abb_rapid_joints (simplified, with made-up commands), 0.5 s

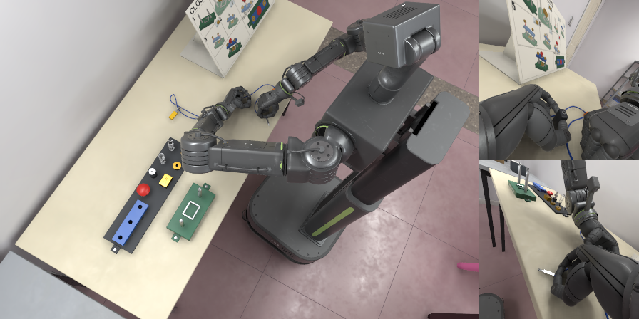R joints 30 39 -74 126 29 -55 42, 313 12 -1, -20 21 -96, 72 70 0, 0, tips 15 34 91, 16 43 92, 6 38 53, -9 36 47, -18 35 43. L joints 79 33 -132 91 33 31 107, 398 -1 27, -59 -70 -40, -78 63 5, 7, tips 15 -24 91, 15 -51 92, 5 -38 52, -9 -36 47, -18 -35 43. Torso joints 723. Base. Camera 80 643 1292, 15 -32 -94, -79 -60 8
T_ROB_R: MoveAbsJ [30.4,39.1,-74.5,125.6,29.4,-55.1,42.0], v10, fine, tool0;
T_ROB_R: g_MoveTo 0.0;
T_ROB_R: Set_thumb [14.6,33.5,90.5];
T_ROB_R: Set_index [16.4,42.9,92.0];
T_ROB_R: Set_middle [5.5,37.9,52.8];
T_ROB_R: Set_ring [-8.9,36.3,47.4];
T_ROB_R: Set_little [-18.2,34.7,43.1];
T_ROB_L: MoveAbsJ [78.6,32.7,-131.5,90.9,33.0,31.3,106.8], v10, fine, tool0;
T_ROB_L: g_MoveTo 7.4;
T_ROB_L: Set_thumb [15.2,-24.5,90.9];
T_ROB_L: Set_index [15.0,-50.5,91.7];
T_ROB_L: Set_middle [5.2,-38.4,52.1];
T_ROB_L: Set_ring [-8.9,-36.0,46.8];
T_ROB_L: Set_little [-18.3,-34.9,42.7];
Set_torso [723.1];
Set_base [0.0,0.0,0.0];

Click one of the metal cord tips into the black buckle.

T_ROB_R: g_MoveTo 7.3;
T_ROB_R: Set_thumb [14.6,25.0,90.1];
T_ROB_R: Set_index [14.2,54.4,91.5];
T_ROB_R: Set_middle [5.6,36.6,61.5];
T_ROB_R: Set_ring [-8.8,34.7,51.9];
T_ROB_R: Set_little [-18.0,33.4,48.7];
T_ROB_L: MoveAbsJ [78.4,32.6,-131.5,90.8,33.1,31.4,106.8], v10, fine, tool0;
T_ROB_L: g_MoveTo 0.0;
T_ROB_L: Set_thumb [16.7,-43.5,80.8];
T_ROB_L: Set_index [19.2,-32.6,79.8];
T_ROB_L: Set_middle [5.2,-38.5,52.0];
T_ROB_L: Set_ring [-9.1,-36.2,46.5];
T_ROB_L: Set_little [-18.0,-34.9,42.7];
